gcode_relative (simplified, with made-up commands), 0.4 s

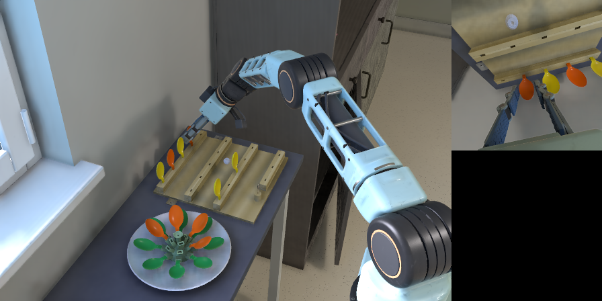R 650 -488 70, 59 0 -81, 0 100 0, 40. Base. Camera 81 586 968, 31 -72 -62, -92 -39 0

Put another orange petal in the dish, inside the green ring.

G91 G1 X0.0 Y0.0 Z-0.5 A0.0 B0.0 C0.0 S29.2
